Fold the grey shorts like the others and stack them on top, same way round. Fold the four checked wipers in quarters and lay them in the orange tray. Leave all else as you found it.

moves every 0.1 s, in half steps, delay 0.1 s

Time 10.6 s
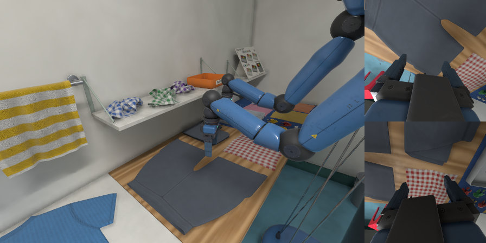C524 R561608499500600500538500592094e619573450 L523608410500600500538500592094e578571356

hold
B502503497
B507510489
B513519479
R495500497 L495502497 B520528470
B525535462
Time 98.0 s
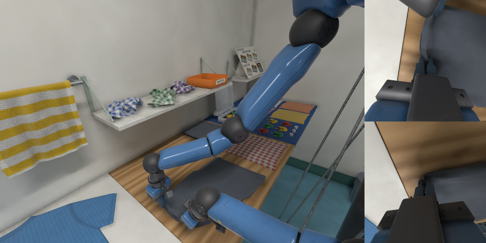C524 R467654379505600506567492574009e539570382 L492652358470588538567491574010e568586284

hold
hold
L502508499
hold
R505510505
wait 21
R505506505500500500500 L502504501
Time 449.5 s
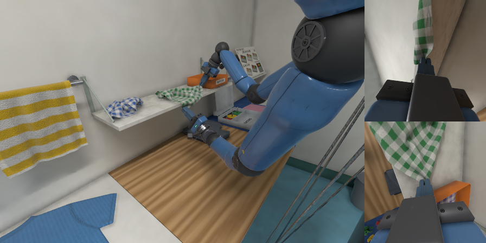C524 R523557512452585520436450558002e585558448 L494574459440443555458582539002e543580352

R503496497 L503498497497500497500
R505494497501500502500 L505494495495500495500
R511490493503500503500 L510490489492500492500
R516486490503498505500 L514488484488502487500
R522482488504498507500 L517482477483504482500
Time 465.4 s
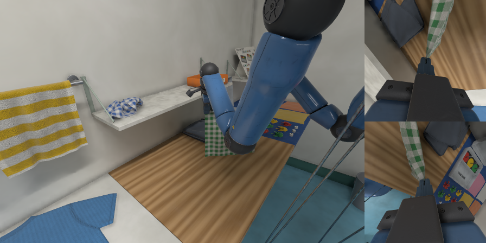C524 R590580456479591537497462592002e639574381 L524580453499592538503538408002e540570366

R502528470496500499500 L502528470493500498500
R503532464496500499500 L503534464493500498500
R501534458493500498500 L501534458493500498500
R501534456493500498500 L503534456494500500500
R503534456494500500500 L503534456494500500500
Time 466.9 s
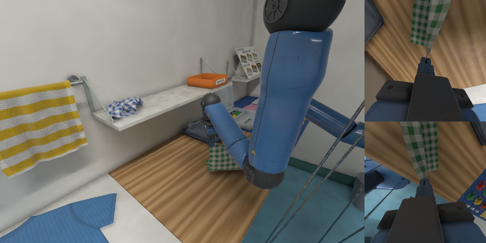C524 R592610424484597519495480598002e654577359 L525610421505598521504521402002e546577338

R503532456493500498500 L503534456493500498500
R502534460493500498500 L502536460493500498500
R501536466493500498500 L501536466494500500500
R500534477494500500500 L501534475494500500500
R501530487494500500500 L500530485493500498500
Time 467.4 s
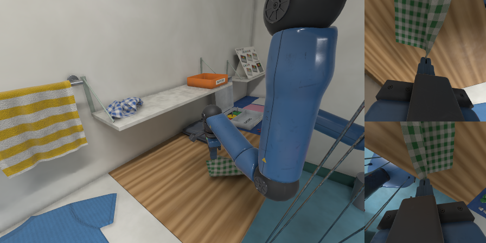C524 R593620413486598514495485599002e660577354 L526620410506599515504515401002e550577328

R500520494 L500520494
R499512498 L499512498
hold
hold
hold
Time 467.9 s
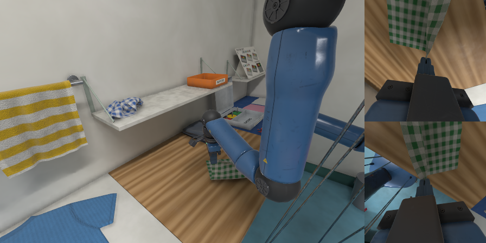C524 R593624412486598512495488599002e661577353 L526624409507599513505512401002e550577327

hold
hold
R501500502498500499500 L499500504498500501500
R500502506 L501500510
R500504515496502501500 L501502520496502499500
R502506522496502501500 L500504529494502500500
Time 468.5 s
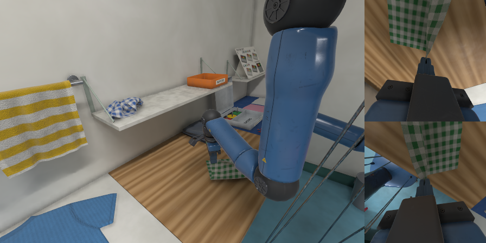C524 R593625413486599510496489599002e659577354 L526624410507599512504511401002e549577330

R500512531494502500500 L500506537494502500500
R500516537491504498500 L501510543492502500500
R500520539491504498500 L500514548492504500500
R500524539490502501500 L498520548491504498500
R500528539490502501500 L499526542489502499500
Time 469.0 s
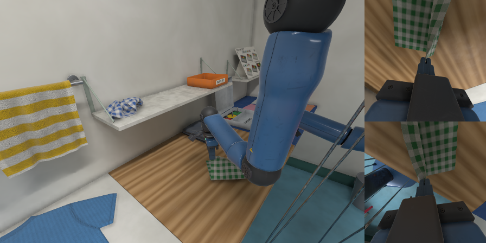C524 R593628421487599504498495600002e654577359 L526627420507600505502505400002e545577342

R502532537489500499500 L500530537490500501500
R501536533489500499500 L501534533490500501500
R501536533492500500500 L500538531490500501500
R499534534494500500500 L501538533492500500500
R499534535494500500500 L500534537494500500500
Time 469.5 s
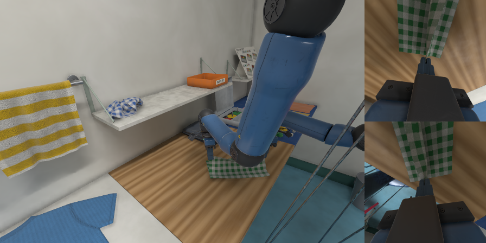C524 R593638431487599494499506600002e646577369 L526636431508600494501494400002e541574357

R500532537494500502500 L500534539496500501500
R501530535494500502500 L500534539496498501500
R501528535496500499500 L500532537496498499500
R501526533496500499500 L499530535496500499500
R499522527 L500524529496500501500
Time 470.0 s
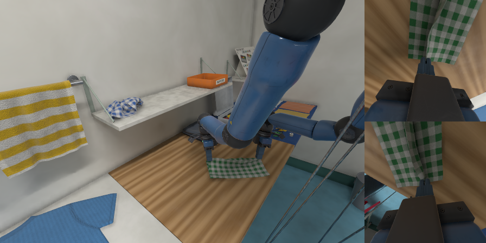C524 R593647441487598488498512599002e640574381 L525646442508599489502489401002e538567373

R500518523498500501500 L500520525496500501500
R500510515 L500514516
R500504508498500501500 L500506508
R501502502
L500498500
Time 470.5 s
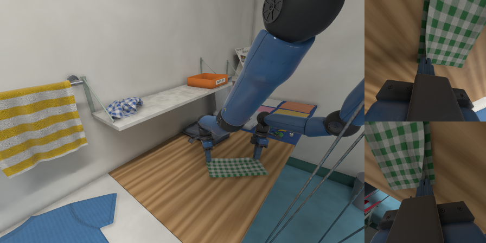C524 R592652447487598486498514599002e637572388 L525652448508599486502486401002e536560385

hold
hold
R500500500500500500518 L500500500500500500518
hold
hold
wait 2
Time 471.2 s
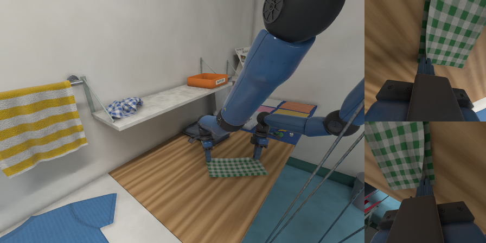C524 R592652447487598486498514599008e637572388 L525651448508599486502486401002e536560385

hold
hold
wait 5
R501500502 L501500502
R500500508 L500502506
R500500516 L500502516
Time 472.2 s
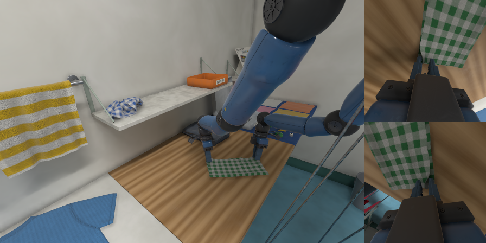C524 R592652447487598486498514599020e637572388 L525652448508599486502486401020e536559385

R500502525 L502502529
R500496531 L501492533
R499482534 L498478532
R500468525500500500503 L499468525500500500503
R501456510 L499458513
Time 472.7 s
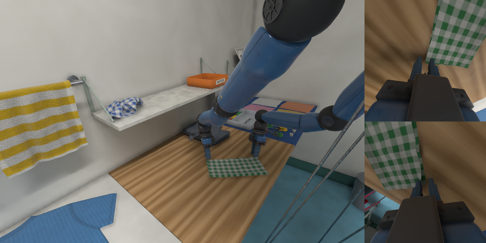C524 R592650454487598486498514599020e635569395 L525650455508599486502486401020e535550396

R501450502502500499505 L501452502500500500505
R500446500504496501500 L504448499503496497500
R500446500505494505500 L508444500507494496500
R500446500508492506500 L514446498511492495500
R502448499508490508503 L522448496511490493503
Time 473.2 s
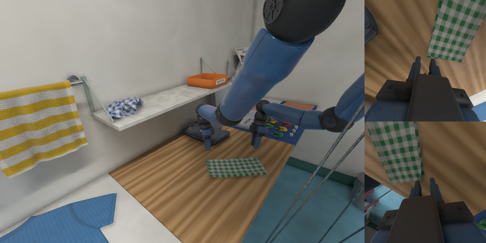C524 R592636456485598488496511599025e637571392 L526636457510599489504489401025e536557388

R503452497508490508500 L526450489511490493500
R503454495508490506500 L531454485511492493500
R504456493508492506500 L535458482511492493500
R505460495508492506500 L536460480511492493500
R507464494508492506500 L539464477509492494500
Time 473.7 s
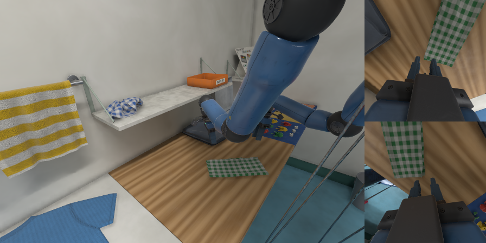C524 R593623455479598495487502599028e640573387 L534623454516599501512499401028e540566375

R506466492508492506503 L541466476509492494504
R508470490508492506500 L541470476509492494500
R508472492508494506504 L541472474509494494500
R508474490505494505500 L545474473507494494500
R507476488505494505505 L544476472507494494505
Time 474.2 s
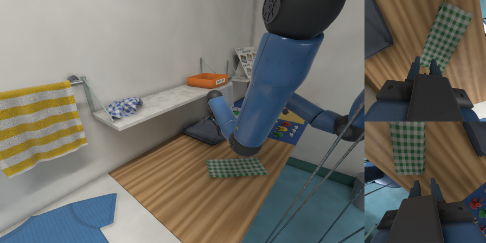C524 R595614453474596501479493598028e643575382 L545614448521597512519508402028e544572363

R508480490505494505500 L542480472507494496500
R508482490505494505500 L541482474507494496500
R506486492505496503500 L535486478505496497500
R504490493503496503500 L528490482503498497500
R503494495 L518494489503498497500
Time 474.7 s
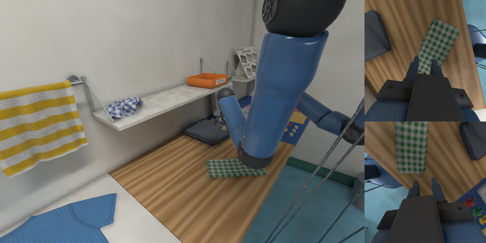C524 R597608450469595504475487596033e645576377 L556608441524595519525513404033e547575353

R501496498502498501500 L509496494
L503500497
R500500500500500500500 L502500499
hold
hold
